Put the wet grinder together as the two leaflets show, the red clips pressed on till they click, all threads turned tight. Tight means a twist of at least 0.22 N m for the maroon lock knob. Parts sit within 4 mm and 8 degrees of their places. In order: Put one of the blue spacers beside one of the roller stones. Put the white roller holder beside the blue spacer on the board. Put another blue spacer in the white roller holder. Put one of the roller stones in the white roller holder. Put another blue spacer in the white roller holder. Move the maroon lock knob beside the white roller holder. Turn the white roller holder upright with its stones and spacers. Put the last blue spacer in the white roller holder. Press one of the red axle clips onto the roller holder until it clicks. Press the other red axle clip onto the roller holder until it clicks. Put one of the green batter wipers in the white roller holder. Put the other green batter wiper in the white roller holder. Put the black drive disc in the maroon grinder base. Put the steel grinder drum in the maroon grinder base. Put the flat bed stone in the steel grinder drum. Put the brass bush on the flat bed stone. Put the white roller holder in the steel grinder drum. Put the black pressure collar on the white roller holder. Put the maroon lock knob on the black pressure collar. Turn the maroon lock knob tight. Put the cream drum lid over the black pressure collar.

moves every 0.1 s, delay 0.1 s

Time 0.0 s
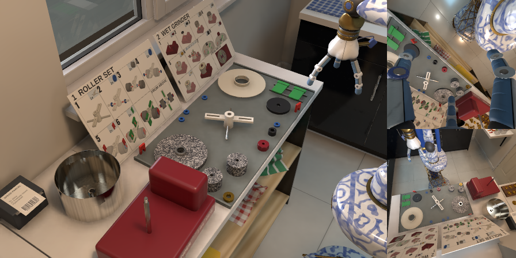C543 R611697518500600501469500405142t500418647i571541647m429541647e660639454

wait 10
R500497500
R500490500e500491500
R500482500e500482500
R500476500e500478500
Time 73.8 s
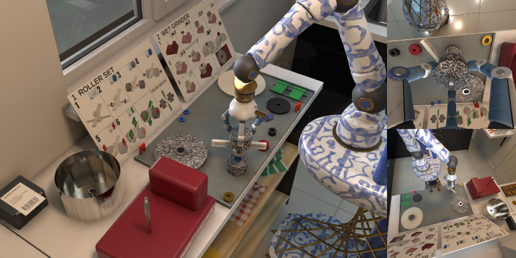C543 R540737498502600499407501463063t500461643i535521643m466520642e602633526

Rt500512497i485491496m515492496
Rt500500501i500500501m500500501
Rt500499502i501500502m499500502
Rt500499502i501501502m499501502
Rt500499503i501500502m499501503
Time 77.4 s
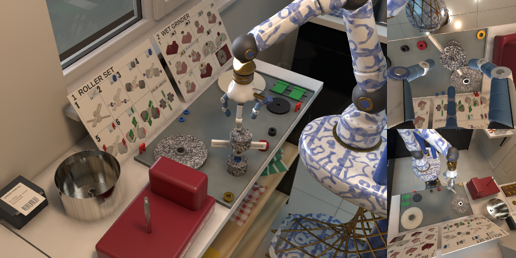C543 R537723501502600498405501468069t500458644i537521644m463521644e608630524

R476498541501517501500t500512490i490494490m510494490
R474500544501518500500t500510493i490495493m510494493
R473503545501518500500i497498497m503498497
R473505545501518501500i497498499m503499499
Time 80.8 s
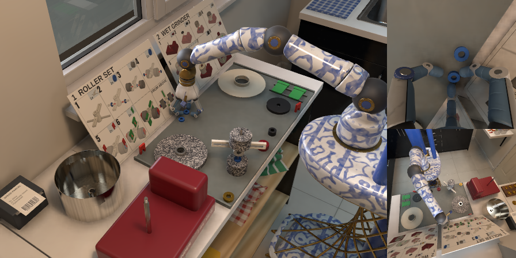C543 R496775570500600500421500562034t500475632i521512632m478512633e569684550

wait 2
R500501500
R500502500
R500502500
R500500500
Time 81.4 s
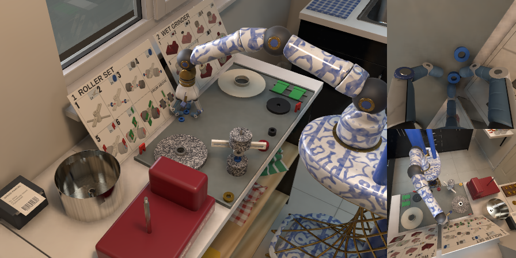C543 R496776570500600500421500562034t500475632i521512632m479512632e569684550

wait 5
Rt500506500i496498500m504498500
hold
hold
R500501500t500503500i496498500m504498500
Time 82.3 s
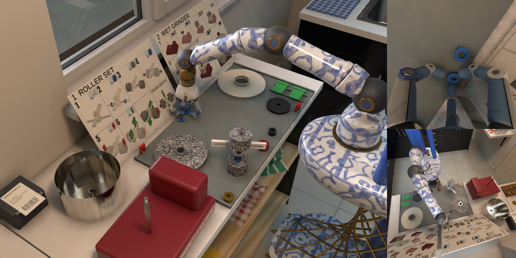C543 R496776570500600500421500562025t500480632i518511632m482511632e569684550

Rt500502500i496498500
Rt500503500m504498500
Rt500503500i501501500m499501500
Rt500504500
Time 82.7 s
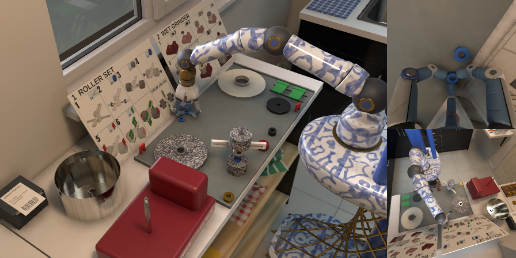C543 R496776570500600500421500562020t500483632i516509632m484509632e569684551

Rt500504500
Rt500499500i498499500m502499500
R500501500t500500499i495497498m505497498
Ri494496497m506496497
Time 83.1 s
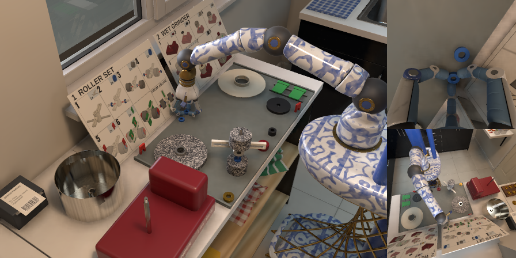C543 R496776570500600500421500562020t500485632i517510632m483510632e569684550

Rt500502499i495497498m505497498
Ri496498498
hold
hold
R500496500
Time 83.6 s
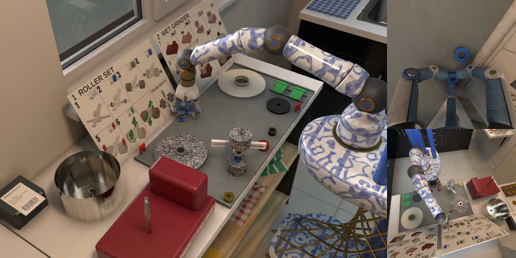C543 R496776570500600500421500562018t500485632i516509632m484509632e569684550

R500491500
R500485500
R502481498
R505472492
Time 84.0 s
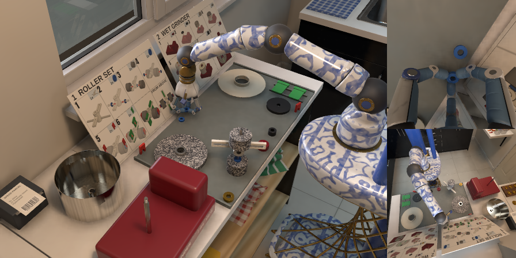C543 R496770569500600500421500562019t500485632i516509632m484509632e570680550

R510463484500499500500
R513456478
R515453475500498499500
R516453474499498499500
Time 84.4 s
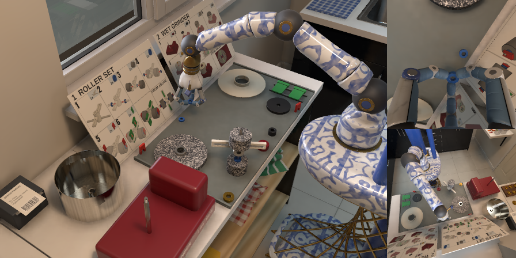C543 R500755562499600501421499561019t500485632i516509632m484509632e574668548

R516453473499498499500
R518455470499498499500
R520459466500498499500
R522465462500498499500
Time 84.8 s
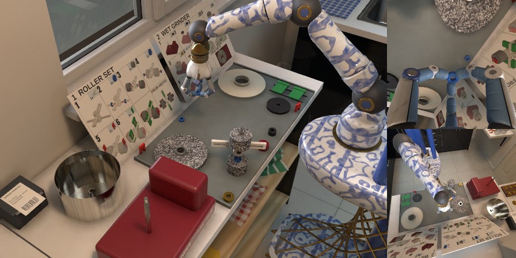C543 R508736550499600500419499558019t500485632i516509632m484509632e583652541

R524471459499497500500
R526477456499497499500e526475483
R527481455499497499500
R528485453499497499500
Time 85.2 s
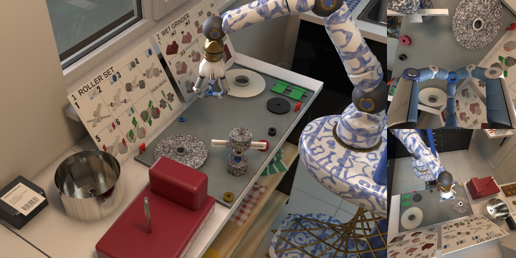C543 R520724530499600500416499554019t500485632i516509632m484509632e597637531

R529488452499497499500i496499499m505499498
R529493452499497499500
R528496452500496499500
R526499455500497499500i495499498
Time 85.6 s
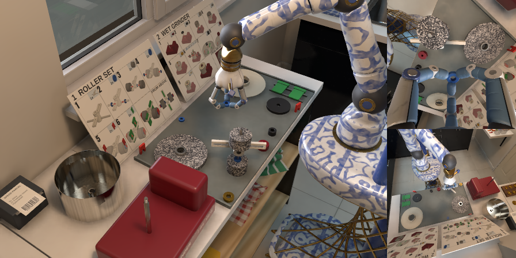C543 R530721512499600500414499551019t500485632i516509633m484509632e605631523

R523503461499497499500i495499497
R515508475
R507511489
R501509497m505498497
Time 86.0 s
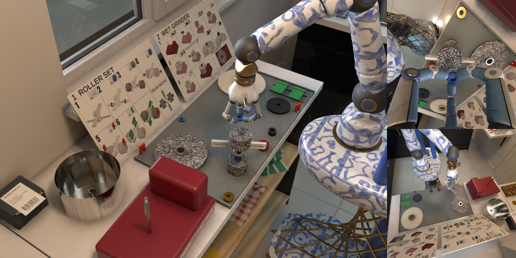C543 R539723499500600500412500548019t500485632i516509632m484509632e610628517

R500506500
hold
hold
hold
hold
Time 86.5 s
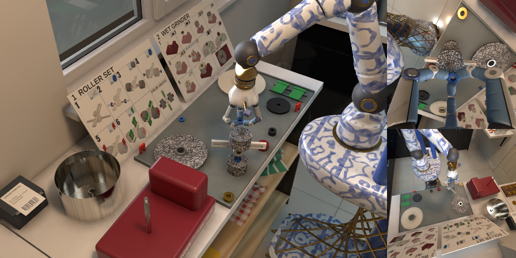C543 R539725498500600500412500548018t500485632i516509632m484509632e609629517

hold
R502505497500500501500
R504510495500500502500
R504512495
R503511498
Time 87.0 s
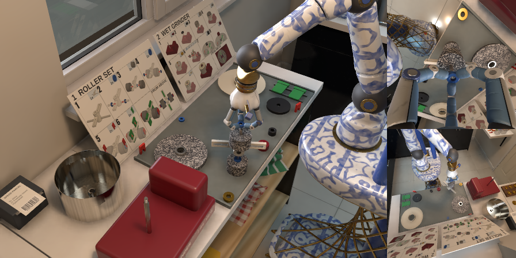C543 R540729497498600500412499548018t500485632i516509632m484509632e609628517

R501507499
hold
hold
hold
R500501501
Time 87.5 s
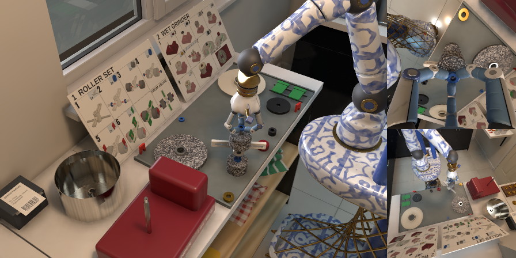C543 R540731497499600500412499548018t500485632i516509632m484509632e609629517

R501503501
R501504501
R500504501
R500503500
